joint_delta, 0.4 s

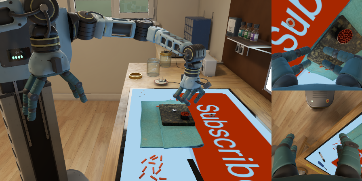R joints 94 28 -80 108 97 -100 -9, 403 -48 219, 0 0 -100, 0 100 0, 112, tips 19 -66 131, 19 66 131, -19 66 131, -19 -66 131. L joints 62 77 -73 86 -95 79 -90, 449 482 46, -1 -1 -100, -14 -99 1, 26, tips 19 22 109, 19 -21 109, -19 -21 109, -19 21 109. Torso joints 673. Camera 877 -216 449, -68 62 -39, 68 73 -1

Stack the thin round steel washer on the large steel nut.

R500501500501501500501500 L528343509172481499322501t500500500i500500500m500500500r500500500
